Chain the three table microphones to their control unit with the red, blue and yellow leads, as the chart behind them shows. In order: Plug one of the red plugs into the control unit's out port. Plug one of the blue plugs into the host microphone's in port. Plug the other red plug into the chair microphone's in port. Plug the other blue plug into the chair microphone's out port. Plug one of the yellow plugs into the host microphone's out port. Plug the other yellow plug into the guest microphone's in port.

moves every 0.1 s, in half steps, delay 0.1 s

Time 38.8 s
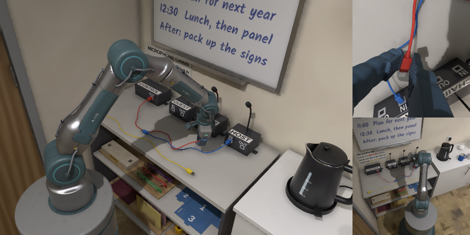C535 R528709510496595530484469594015e461592459

R454506568501440503500
R457508567501442503500
R462512571502444501500
R473514572503448502500
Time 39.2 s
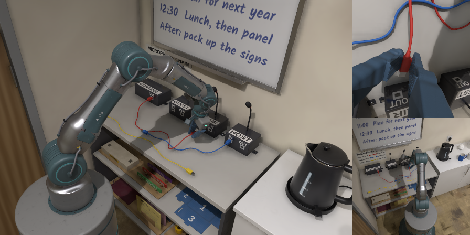C535 R520711525483595525445469578015e463598468

R493518570502464501500
R510518565502480501500
R516514547502492501500
R514506527
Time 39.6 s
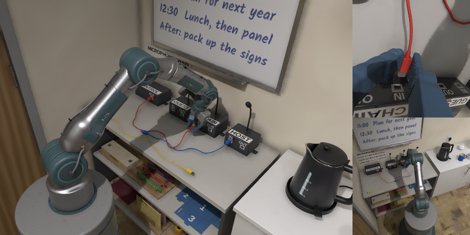C535 R521715538477595522432468566015e468607477

R508500510
hold
hold
hold
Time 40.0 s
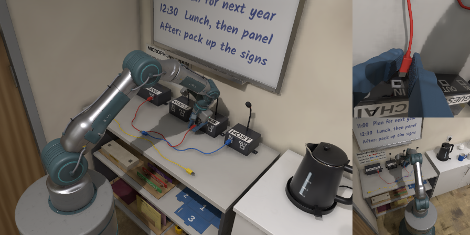C535 R522716540477595523432468566015e469608478

hold
hold
R499498497
hold
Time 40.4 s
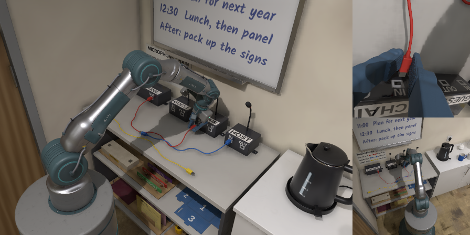C535 R523716540477595523432468566015e469608478

hold
hold
hold
hold
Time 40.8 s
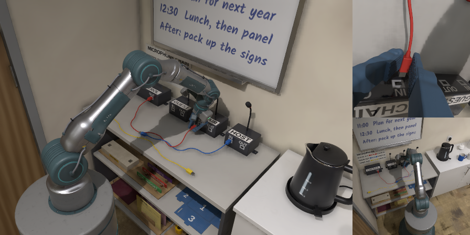C535 R523716540477595523432468566015e469608478

hold
hold
hold
hold
hold
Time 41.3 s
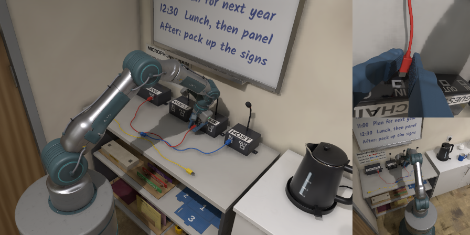C535 R523716540477595523432468566015e469608478

R504498505500498500500
R509498508
R512498512502498501500
R510498511
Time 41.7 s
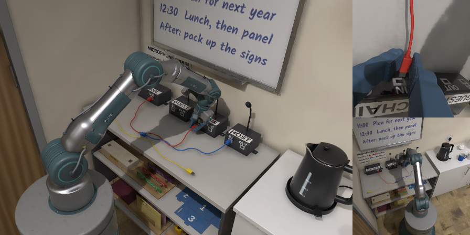C535 R524716541476595523431467565015e471610479

R508498510
R508498510
R509496512
R511498513
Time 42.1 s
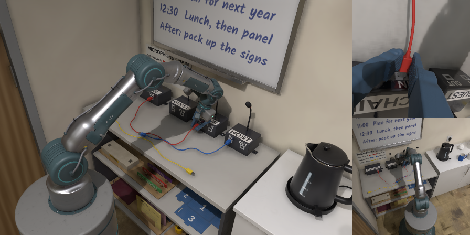C535 R527716543476594523431467565015e472613480

R514498515
R514498515
R512498514
hold
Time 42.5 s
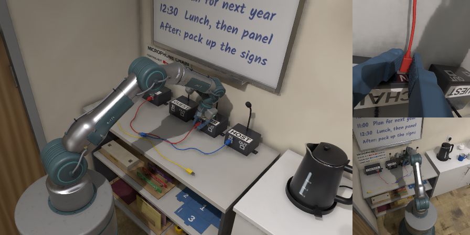C535 R528716545475594522432467565015e474616482

hold
R501498503
R497498498
hold
